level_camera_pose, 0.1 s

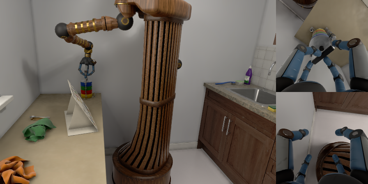R 260 795 1932, 54 83 15, -33 38 -86, 126, tips 0 -73 179, 73 0 179, 0 73 179, -73 0 179. L -483 421 1832, -11 99 -2, 15 0 -99, 101, tips 0 60 179, 16 0 166, 2 -60 179, -20 1 168. Base. Camera 1447, 1 30 95, 100 -5 0
R565699733554583515467538414126t500500500i500500500m500500500r500500500 L379605708489599498515500401101t500500500i500500500m500500500r500500500 B500500500

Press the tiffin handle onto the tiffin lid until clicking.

L379602708489599498515500401102t500501500i502500500m500498500r498499500
